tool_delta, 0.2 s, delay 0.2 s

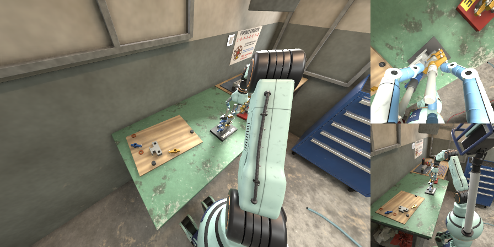R 313 529 615, -5 100 5, 84 7 -54, 39, tips 0 -27 146, 24 14 146, -24 14 146. Base. Head -37 47. Camera 709, 0 73 69, 100 0 0

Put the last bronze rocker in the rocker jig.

R488487412500500494500t500500500i501500500m500500500 B500500500
